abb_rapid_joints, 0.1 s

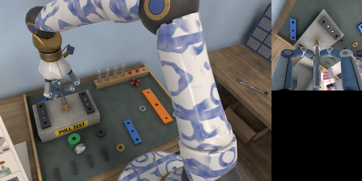R joints -2 36 31 89 -20 61 -156, 523 199 954, -1 -1 -100, -97 -24 1, 19, tips 0 -18 132, 15 9 133, -15 9 133. Torso joints 516. Base. Camera 42 229 1453, 56 -40 -73, -47 -88 11
MoveAbsJ [-2.0,35.5,30.9,89.1,-20.0,61.4,-155.7], vmax, fine, tool0;
g_MoveTo 18.8;
Set_thumb [0.0,-17.5,132.3];
Set_index [15.0,8.9,132.9];
Set_middle [-14.9,8.6,132.9];
Set_torso [516.5];
Set_base [0.0,0.0,0.0];

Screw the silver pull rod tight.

MoveAbsJ [-2.1,35.5,30.7,89.1,-19.9,61.4,-155.2], vmax, fine, tool0;
g_MoveTo 11.6;
Set_thumb [0.0,-13.5,133.3];
Set_index [11.0,6.4,132.9];
Set_middle [-10.9,6.1,132.9];
